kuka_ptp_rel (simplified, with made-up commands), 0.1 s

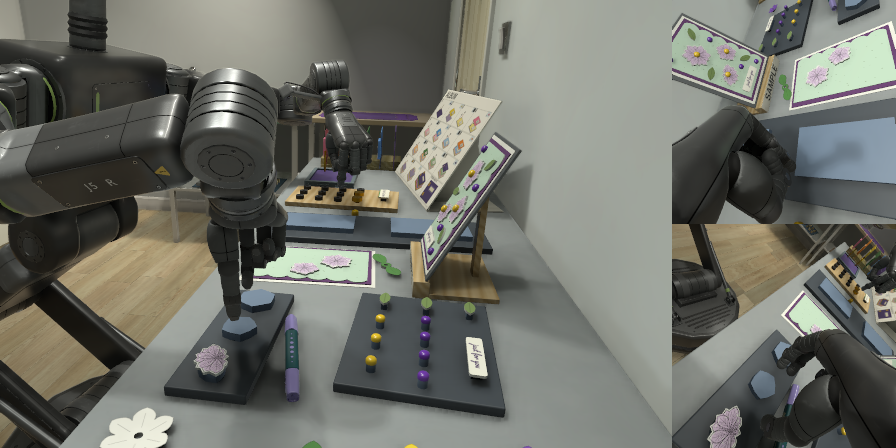R joints 86 49 -58 60 110 -110 -93, 527 -349 78, 0 2 -100, -37 93 2, 54, tips 15 12 124, 23 81 125, 7 81 126, -10 40 66, -21 39 59. L joints 86 48 -65 109 80 -70 10, 514 126 93, 0 0 -100, -66 75 0, 0, tips 21 -44 80, 17 -48 124, 7 -44 74, -10 -40 66, -22 -39 60. Torso joints 179. Base. Camera 763 -785 325, -26 91 -32, 96 28 3

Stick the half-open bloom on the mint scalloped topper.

R: PTP_REL {A1 0.52, A2 0.35, A3 -0.27, A4 -2.09, A5 -0.49, A6 -1.05, A7 -2.15}
R: GRIP(53.8)
L: PTP_REL {A1 0.06, A2 0.00, A3 0.02, A4 0.02, A5 0.02, A6 -0.04, A7 0.03}
